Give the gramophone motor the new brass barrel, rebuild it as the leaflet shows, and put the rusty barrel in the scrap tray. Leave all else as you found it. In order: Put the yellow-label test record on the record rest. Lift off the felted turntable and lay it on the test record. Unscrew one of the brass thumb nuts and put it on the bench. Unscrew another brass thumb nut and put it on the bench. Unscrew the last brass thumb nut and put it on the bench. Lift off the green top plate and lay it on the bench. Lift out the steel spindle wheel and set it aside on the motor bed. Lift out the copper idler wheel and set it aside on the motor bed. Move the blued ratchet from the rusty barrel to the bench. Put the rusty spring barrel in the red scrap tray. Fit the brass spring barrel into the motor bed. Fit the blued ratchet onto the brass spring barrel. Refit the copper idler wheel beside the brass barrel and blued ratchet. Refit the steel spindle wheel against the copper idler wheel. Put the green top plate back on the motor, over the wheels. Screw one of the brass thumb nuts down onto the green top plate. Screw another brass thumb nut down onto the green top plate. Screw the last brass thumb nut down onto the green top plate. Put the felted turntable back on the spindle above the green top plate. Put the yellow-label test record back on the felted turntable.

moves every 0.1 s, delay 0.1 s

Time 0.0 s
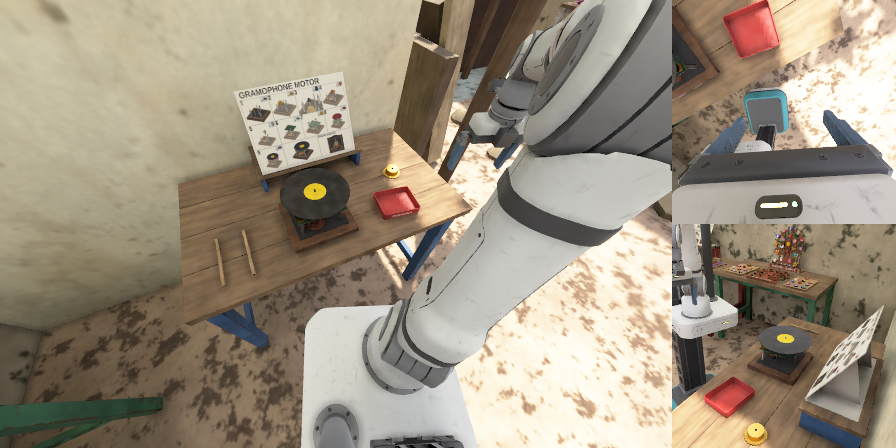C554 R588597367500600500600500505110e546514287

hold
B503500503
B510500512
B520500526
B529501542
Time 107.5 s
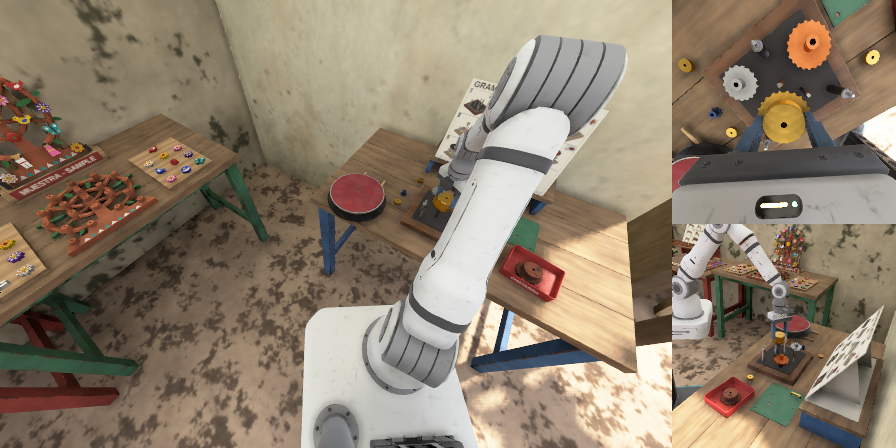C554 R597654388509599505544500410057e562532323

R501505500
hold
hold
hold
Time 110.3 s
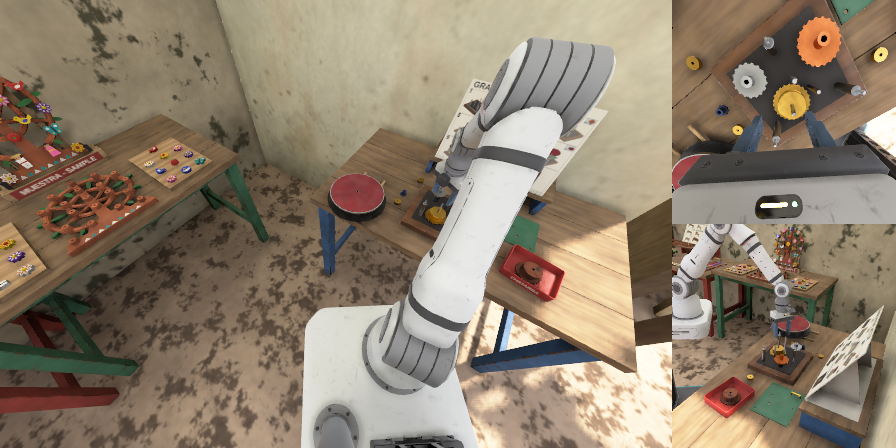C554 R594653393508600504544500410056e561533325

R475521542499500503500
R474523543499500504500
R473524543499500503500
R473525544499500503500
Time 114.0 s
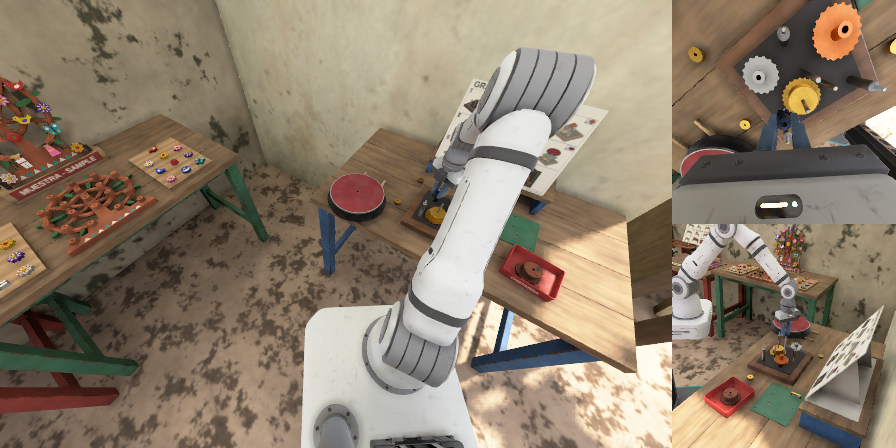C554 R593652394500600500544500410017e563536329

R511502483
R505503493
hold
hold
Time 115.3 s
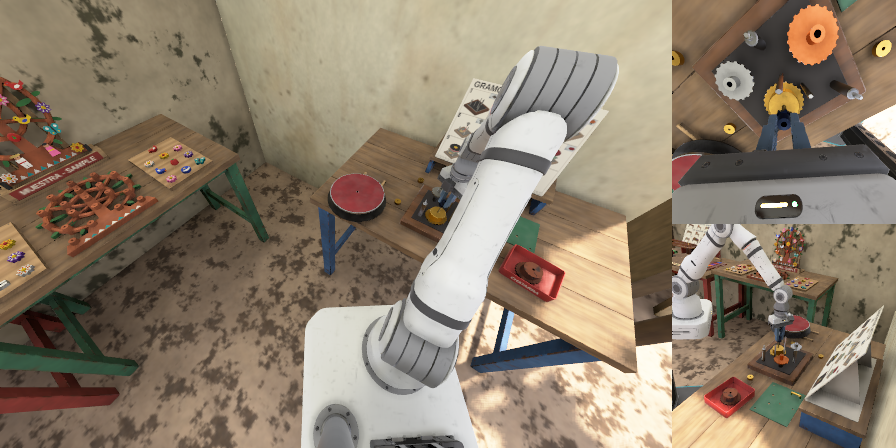C554 R597657388499600500544500410017e566535326

hold
R501506500
R501513500
R500520500
R500522500
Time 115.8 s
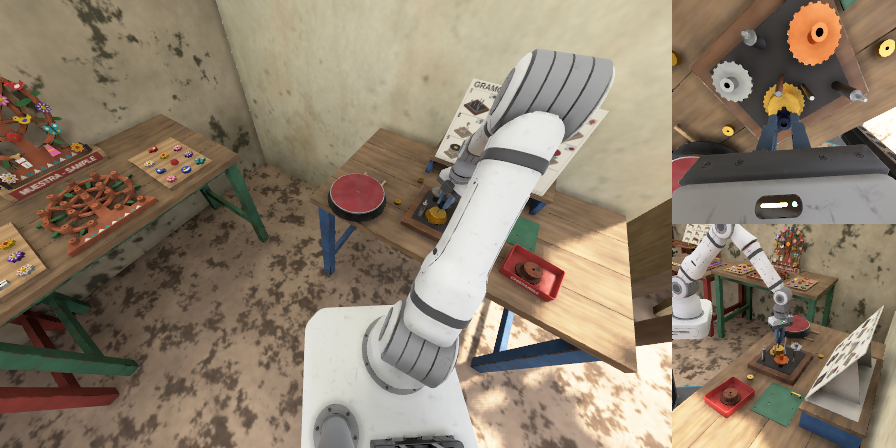C554 R597659388499600500544501410017e567537328

R501518500
R501510500
R501504500
hold
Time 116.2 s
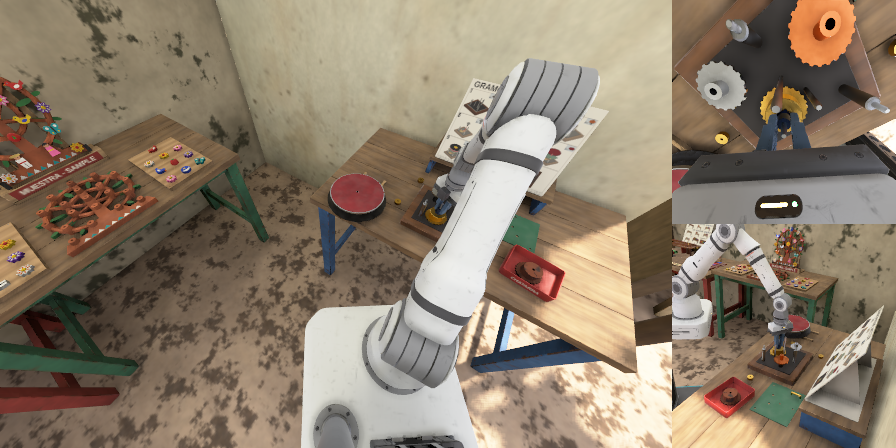C554 R597667388499600500544500410017e568540331

hold
R501501500500500500513
hold
hold
hold
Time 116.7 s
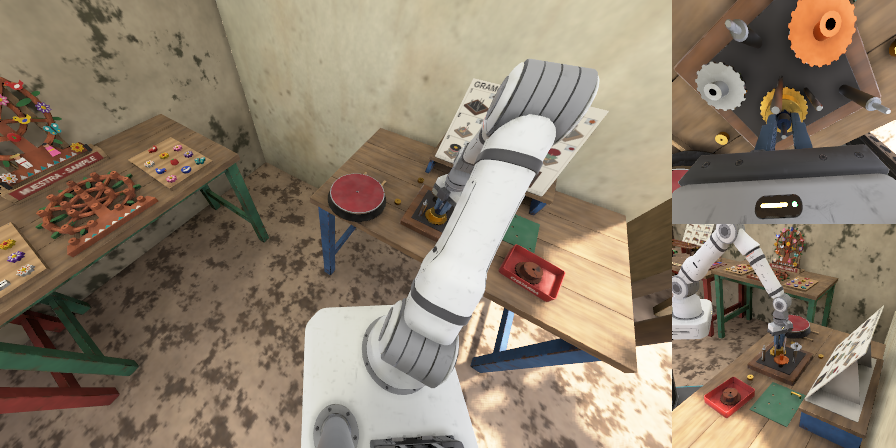C554 R597667388500600500544501410025e568540331

hold
hold
R499495500
R499486500
R500473500
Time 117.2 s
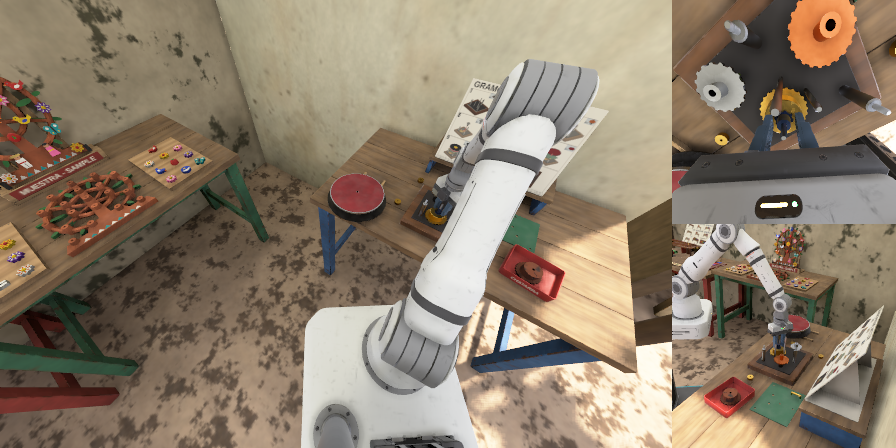C554 R597667388500600500544501410030e568540331

R500462500
R504458499500498500500
R509460499500495500500
R522469500500489500503
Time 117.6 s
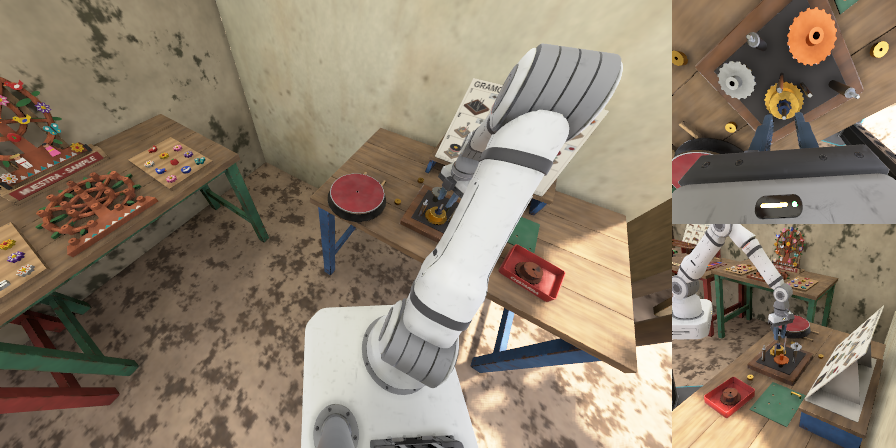C554 R597653388500600501545501411030e565534324

R536481500499481500500
R547491500499475500500
R551497500500473500500
R544507500500477500500
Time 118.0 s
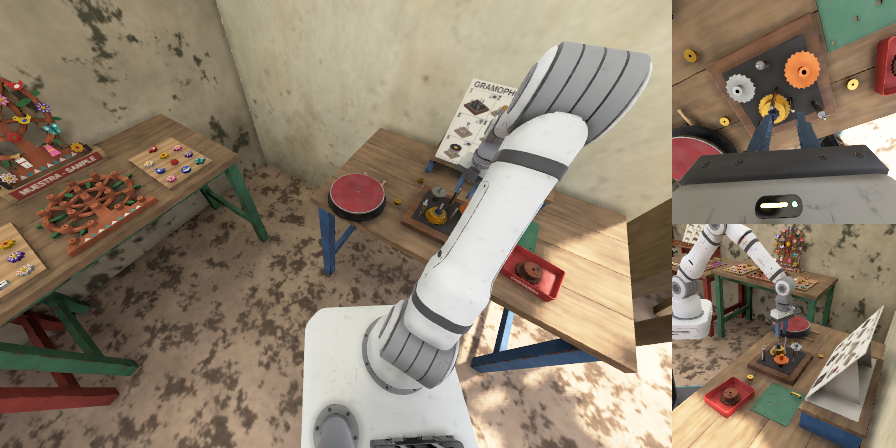C554 R611644388500600500565500424033e570534322

R531522500500483500500
R517531501500490499500
R507531500
R501522499
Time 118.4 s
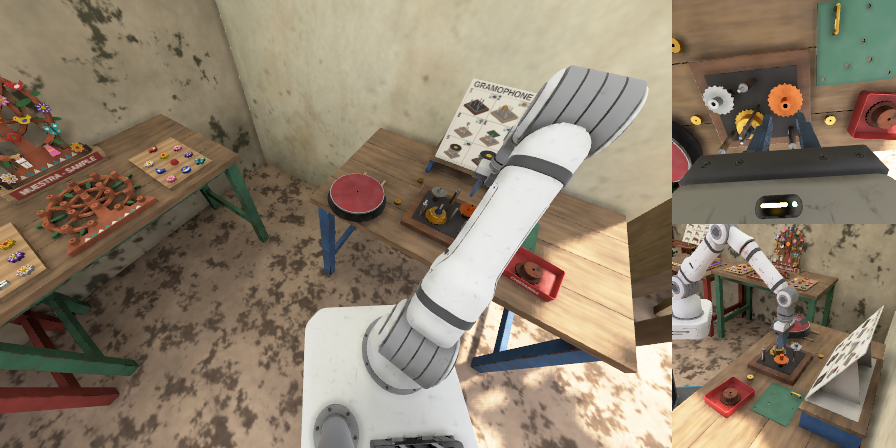C554 R624651388500600500583500444033e578541325

R500511500500500500500
hold
hold
hold
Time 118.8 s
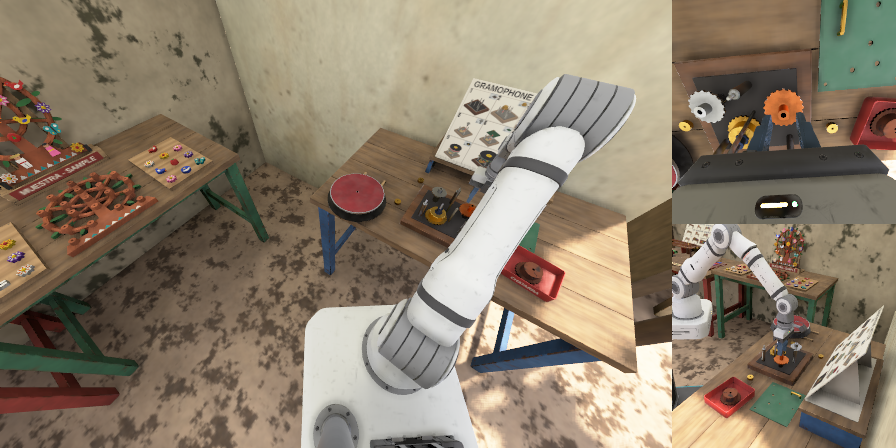C554 R625657388500600500583500444033e580544328

hold
R500510500
R500520500
R500522500
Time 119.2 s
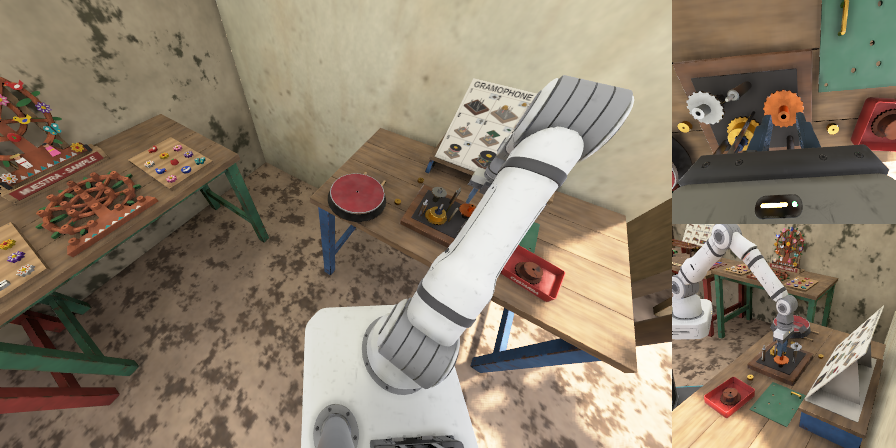C554 R625658388500600500583500444033e580544328

R500516500
hold
R500502500
hold
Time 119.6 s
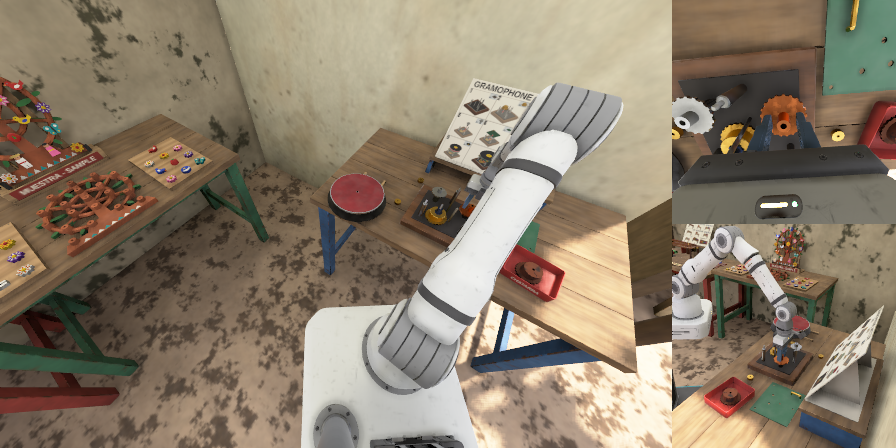C554 R625665388500600500583500444033e582547330

R500500500500500500466
hold
hold
hold
hold
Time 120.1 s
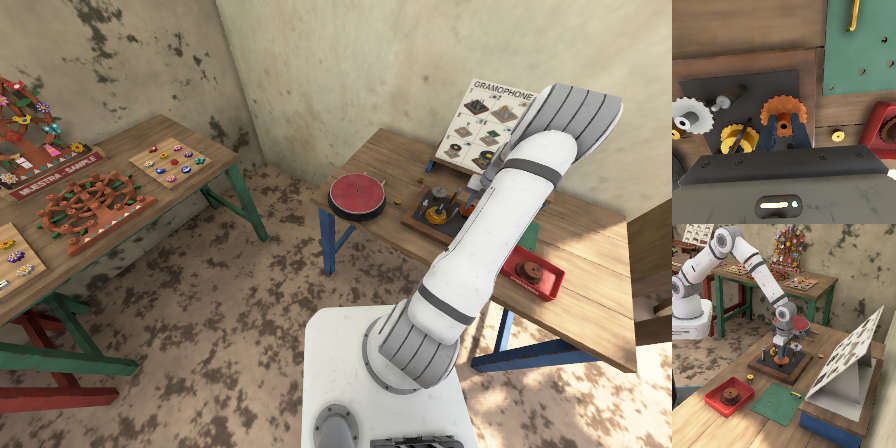C554 R625665388500600500583500444019e582547330

hold
R500496500
R500489500
R500477500
R500465499
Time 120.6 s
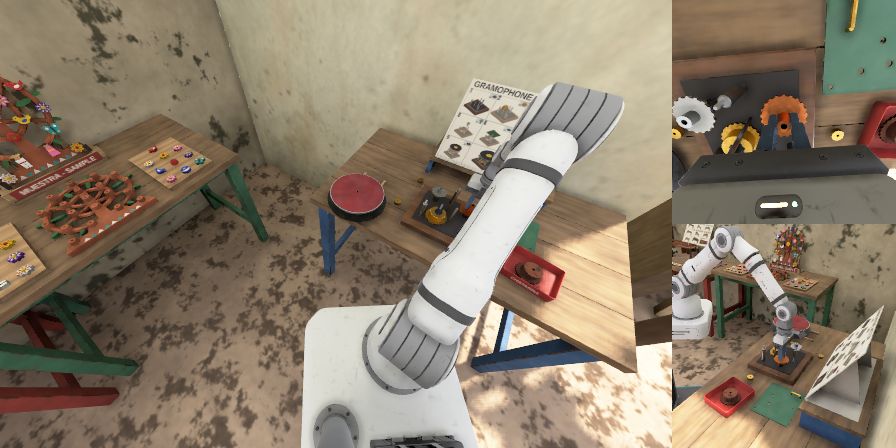C554 R625664388500600500583500444017e582546330

R497459499
R493459497
R485463495
R475467492
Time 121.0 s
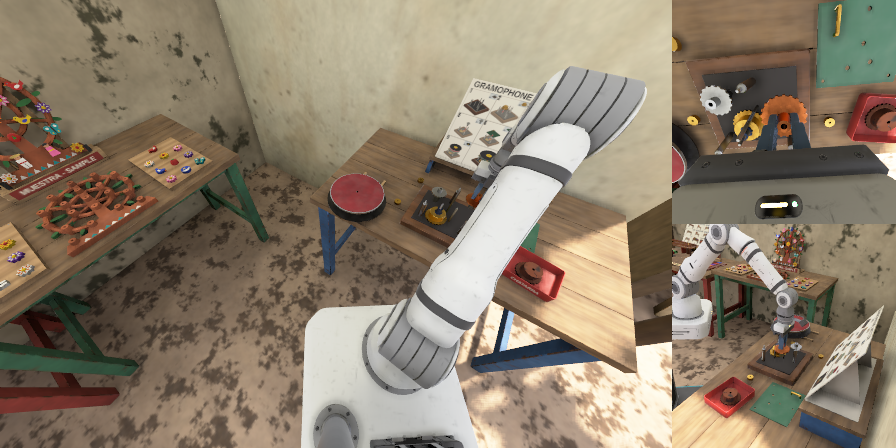C554 R624649388500600500583500444017e577539325

R469473490
R466481489
R473495491
R485513495
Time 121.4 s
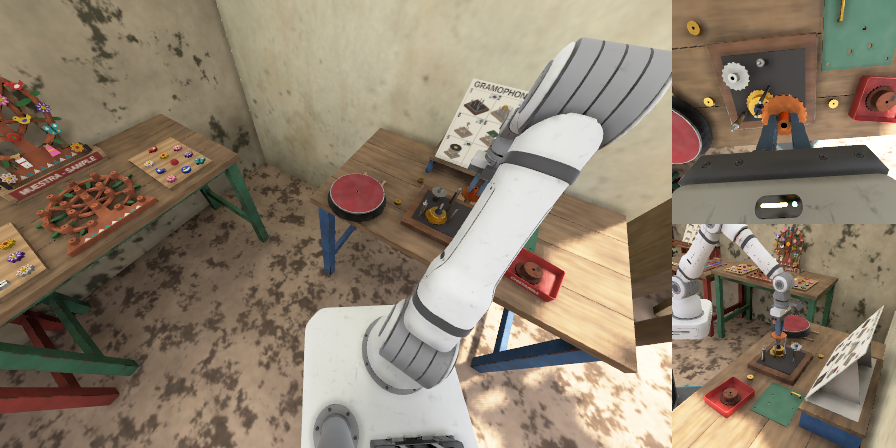C554 R612638384500600500583500444017e568530317

R495518498
R499511500
R500501500
hold
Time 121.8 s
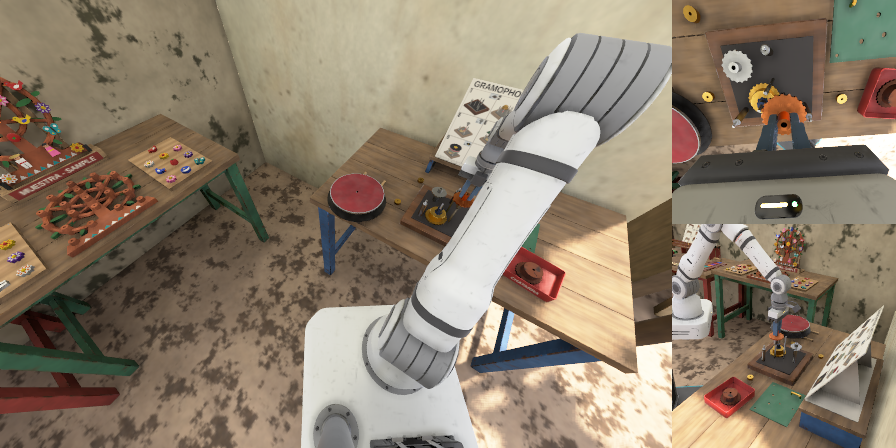C554 R608643382500600500583500444017e567530318

hold
R500505500
R500509500
R500510500
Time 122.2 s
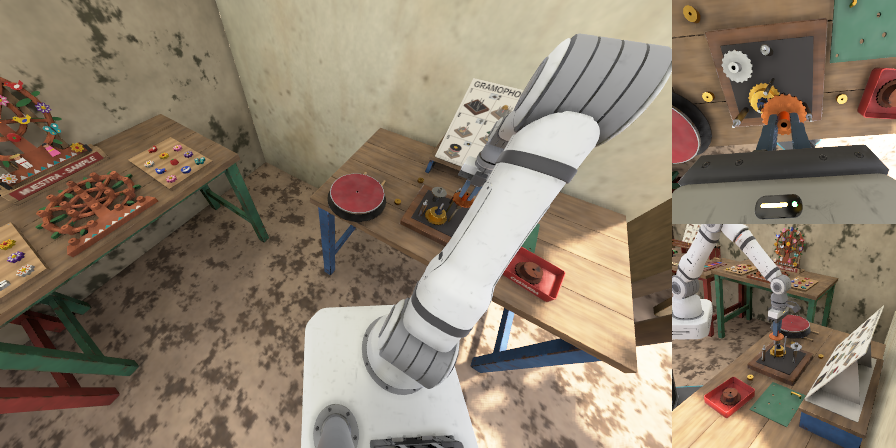C554 R608643383500600500583500444017e568531318

R501507500
hold
hold
hold
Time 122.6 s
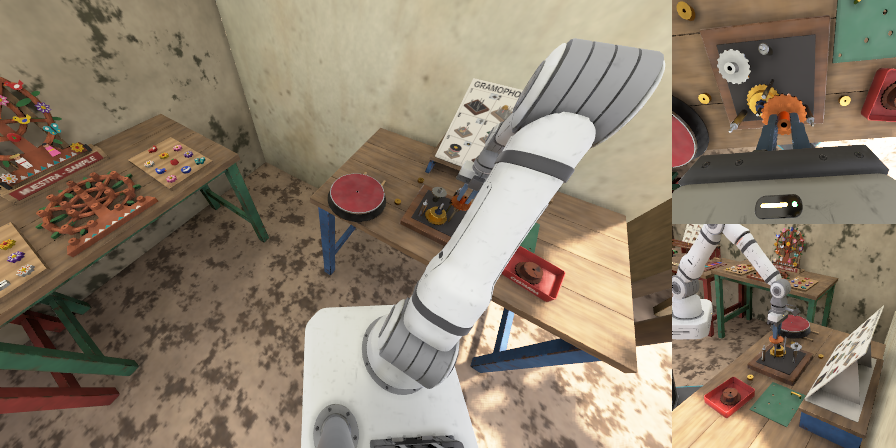C554 R608647383500600500583500444017e569532320

hold
R500506500
R500513500
R500524500
R501531500
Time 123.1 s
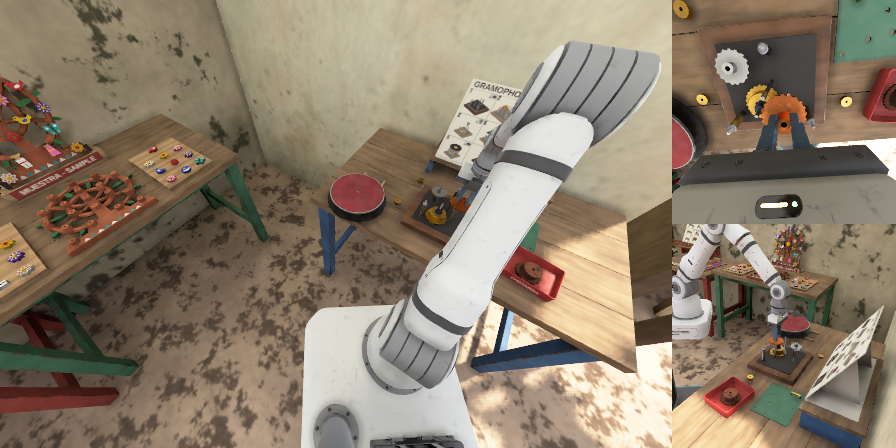C554 R608649383500600500583500444017e569533321

R501532500
R501527500
R501518500
R501510500
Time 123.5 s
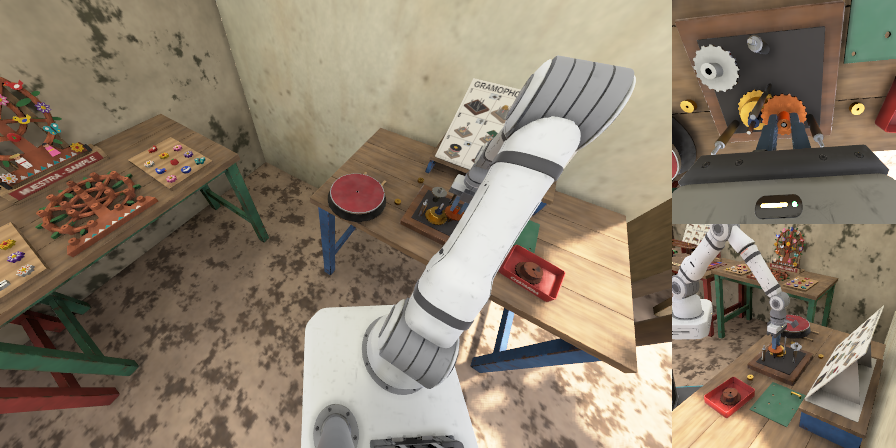C554 R608661382500600499583500444017e573538326

hold
hold
R501503500500500500513
hold
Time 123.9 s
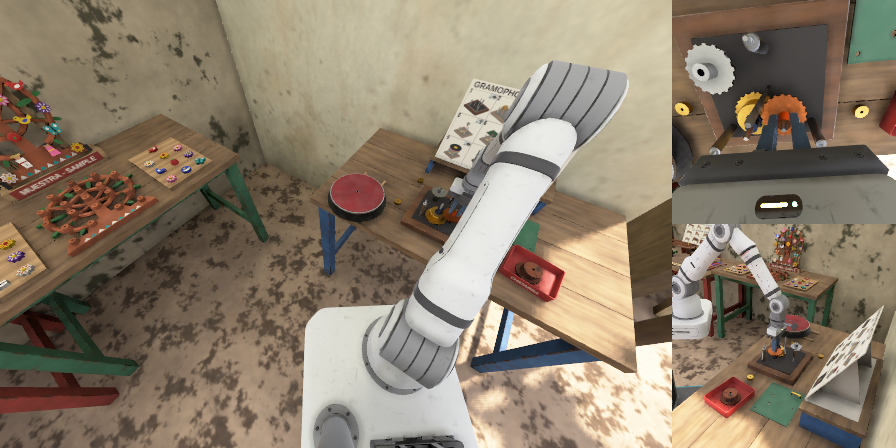C554 R608664383500600500583500444017e573539327

hold
hold
R500497500
R500491500
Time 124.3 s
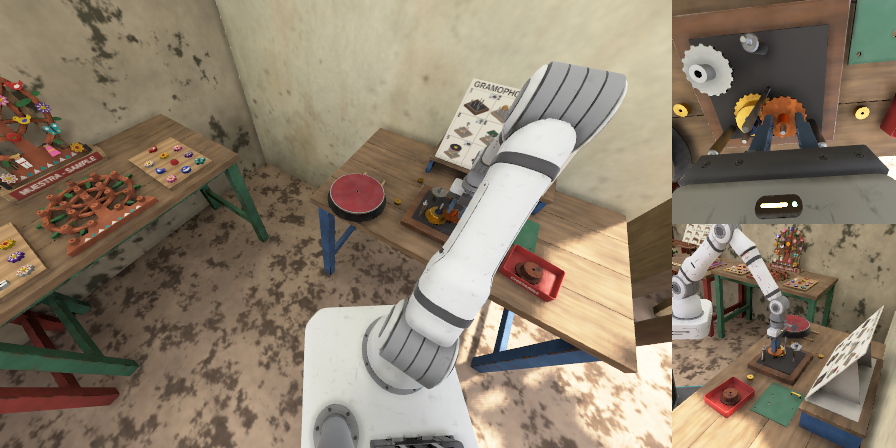C554 R608665383500600500583500444030e574540327

R500482500
R499469500
R499461501
R498461507
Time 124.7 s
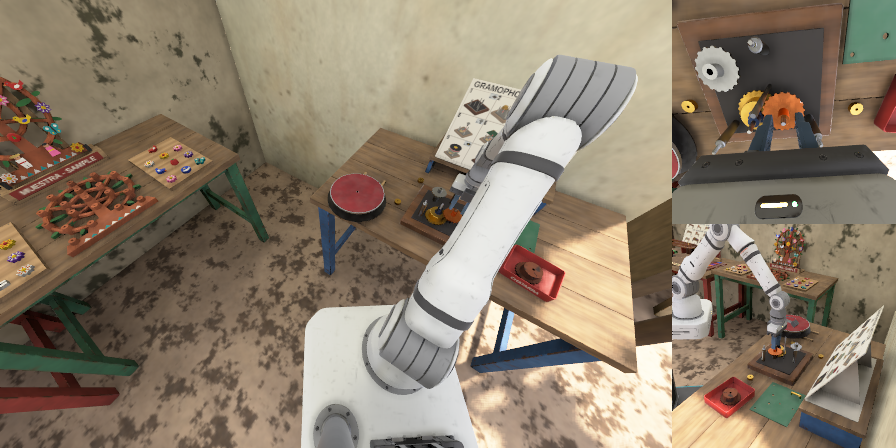C554 R608658383500600500583500444030e572536324

R496467516500500500504
R493478530
R490487541
R488496546500500500500
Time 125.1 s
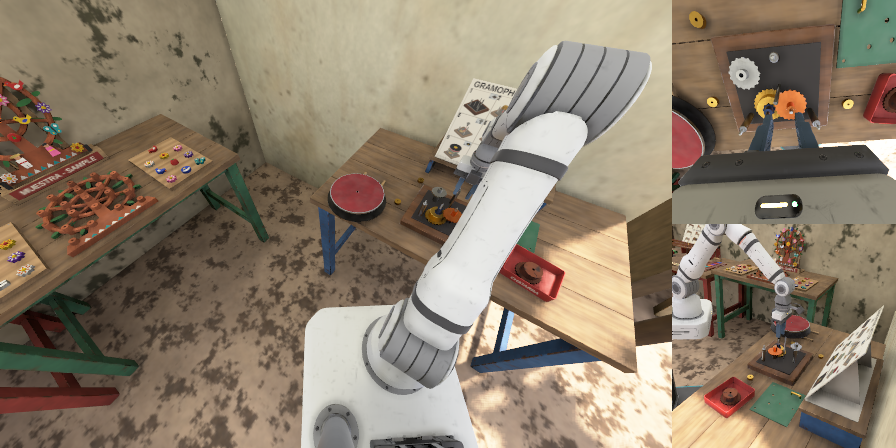C554 R607644389500600500583500444032e568533323

R488503545
R491516534
R495528522
R498532510
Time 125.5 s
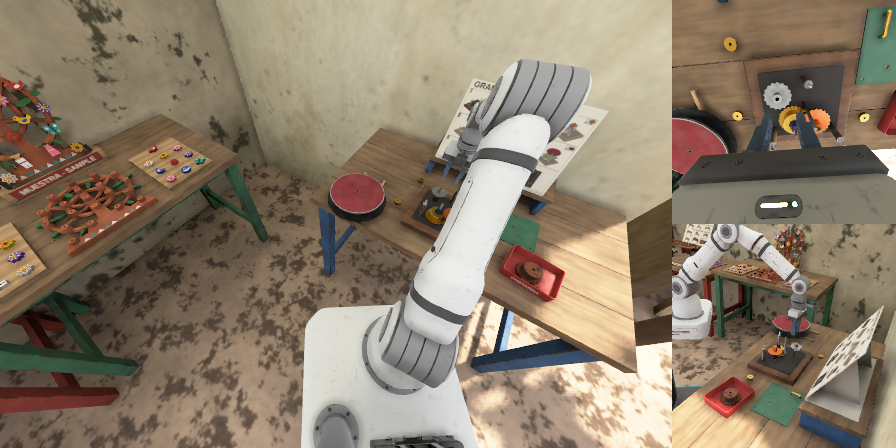C554 R602645406500600500583500444034e567541333

R499527503
R500515500
hold
hold
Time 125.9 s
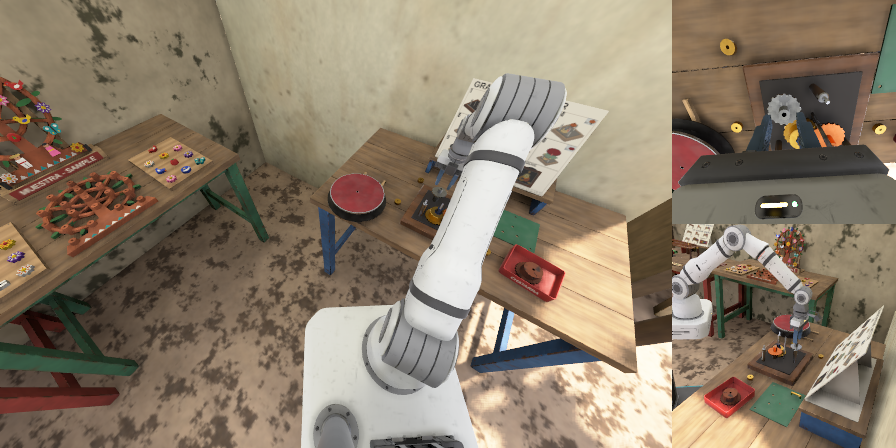C554 R601656409500600500583500444034e569547338

hold
R500500499
R500502499
R500509500
R500516500
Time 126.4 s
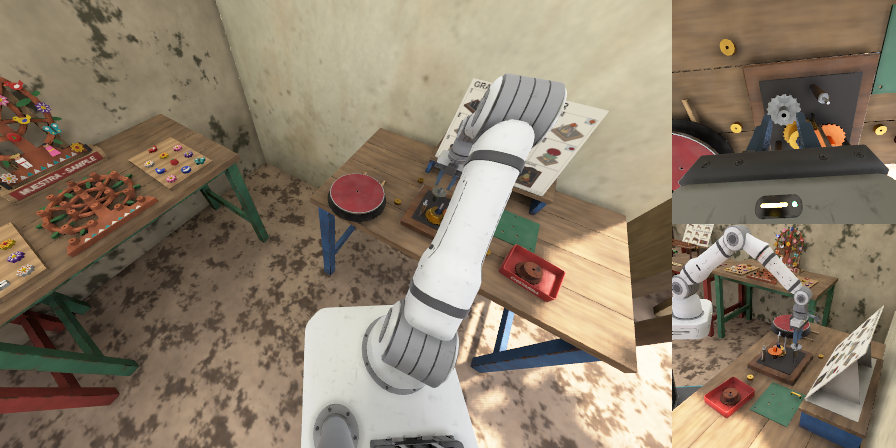C554 R601657409500600500583500444034e569547338

R500517500
R500511500
R500504500
R500501500
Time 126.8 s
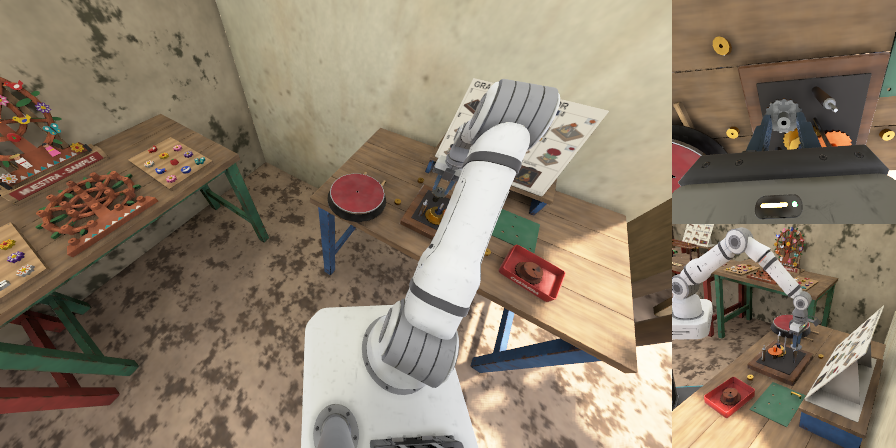C554 R601662409500600500583500444034e570550340

hold
R500500499500500500466
hold
R500500500
hold
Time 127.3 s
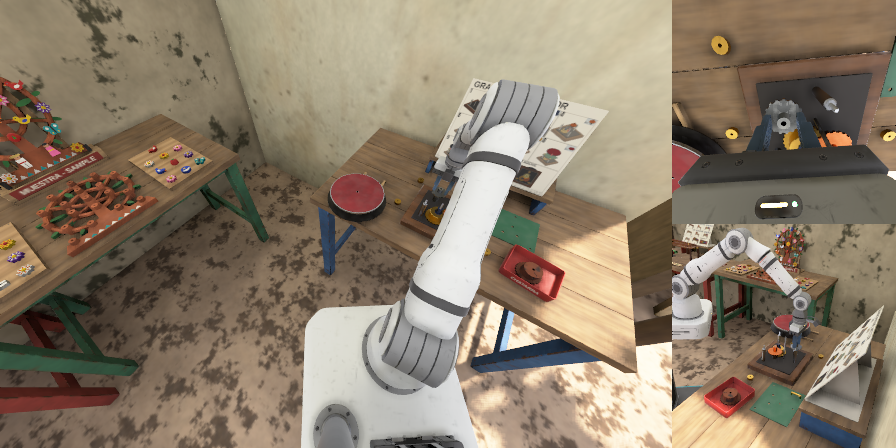C554 R601663409500600500583500444034e570550340

hold
hold
hold
hold
R500496500
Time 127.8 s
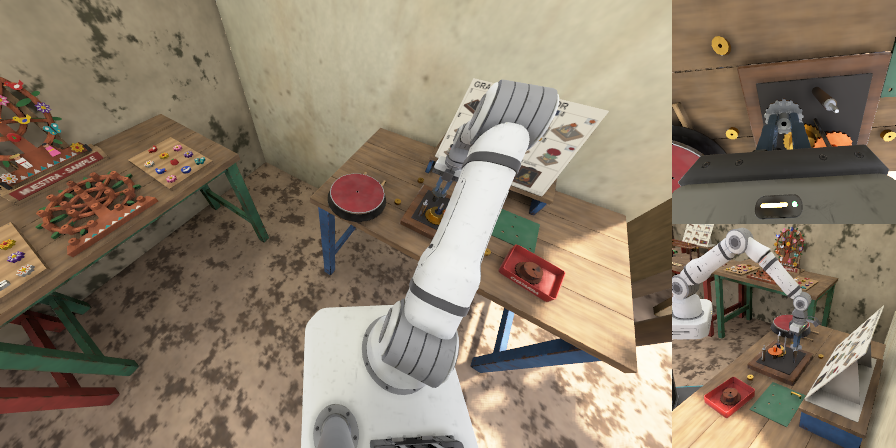C554 R601663409500600500583500444017e570550340

R500489500
R500477500
R500465499
R501458498
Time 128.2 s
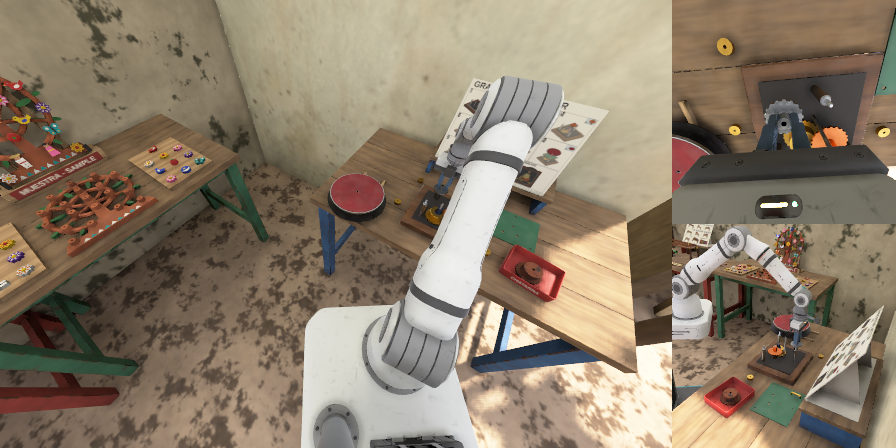C554 R601657409500600500583500444017e569548339

R502457495
R504459490
R508461484
R511462477
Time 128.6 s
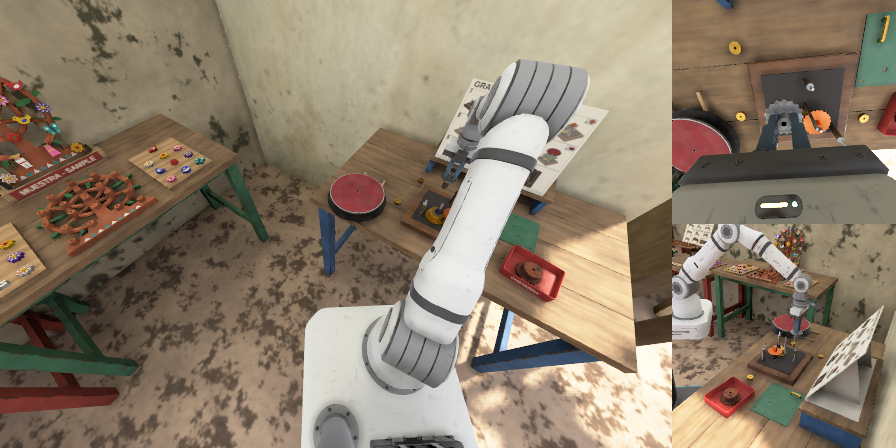C554 R603640406500600500583500444017e567540332

R513464471
R513474472
R510490478
R506501487
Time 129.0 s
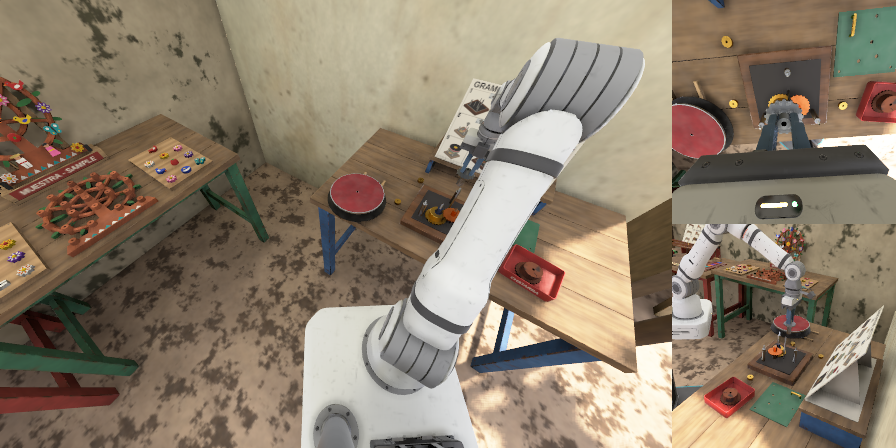C554 R607628397500600501583500444017e566532322

hold
R501499499
hold
hold
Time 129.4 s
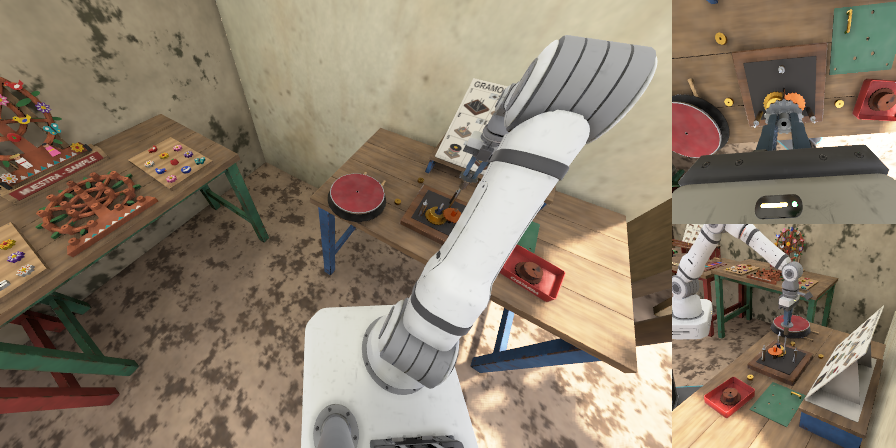C554 R609628393500600500583500444017e566531320

R500503500
R500506501
R501510501
R501510501
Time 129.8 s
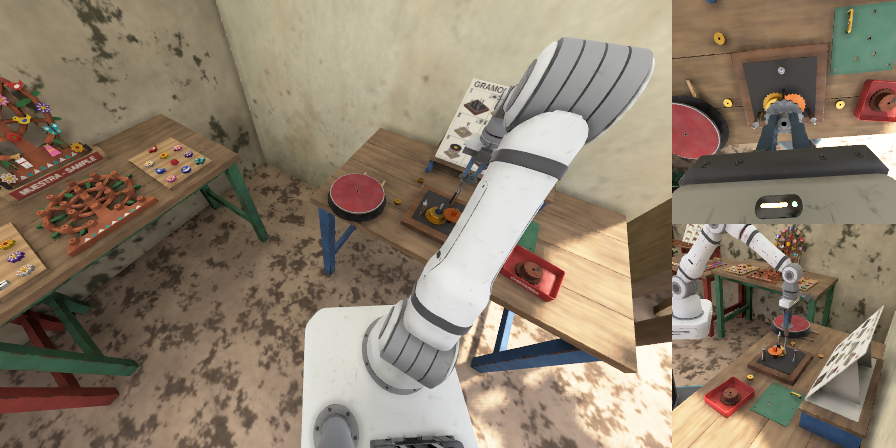C554 R609630394500600500583500444017e567532321

R500509500
R500506500
hold
hold
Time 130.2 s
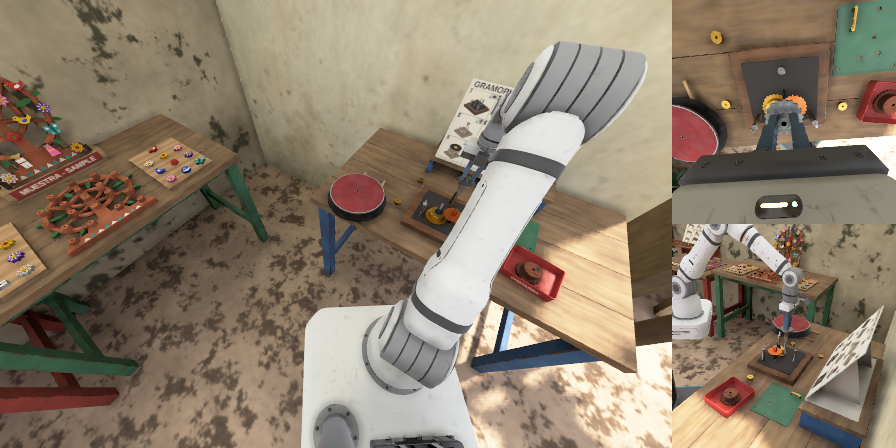C554 R609634394500600500583500444017e567533322

R501499500
hold
R501500500
R501506500
R501513500
R501525500
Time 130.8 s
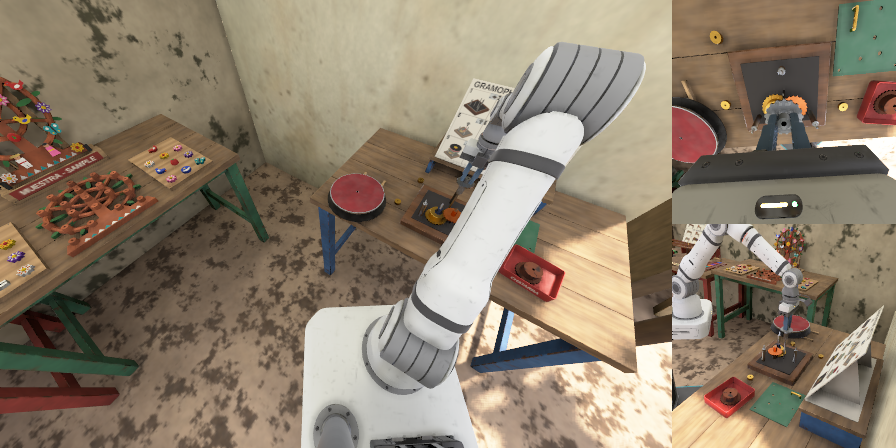C554 R609635394499600500583500444017e568533323

R501533500
R501539501
R501541501
R502540501
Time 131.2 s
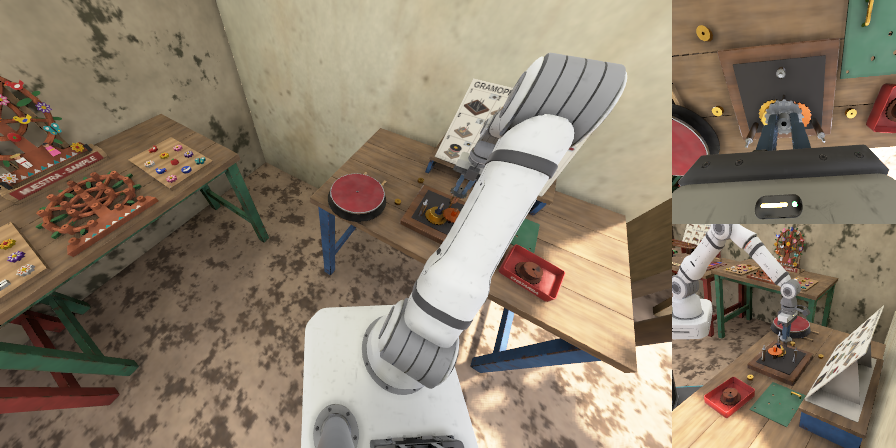C554 R609649394500600500583500444017e570537327

R502535501
R502525501
R502515501
R502506501
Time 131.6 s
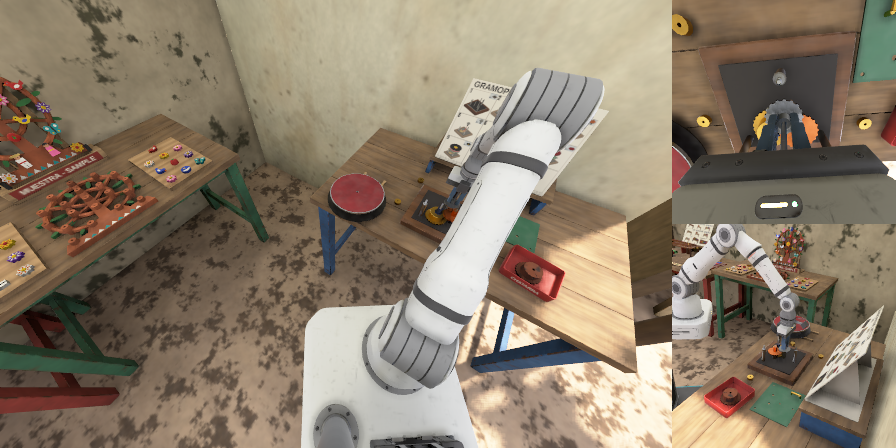C554 R609661394500600500583500444017e573543332

hold
hold
R502500501500500499513
hold
R501501501500500500500
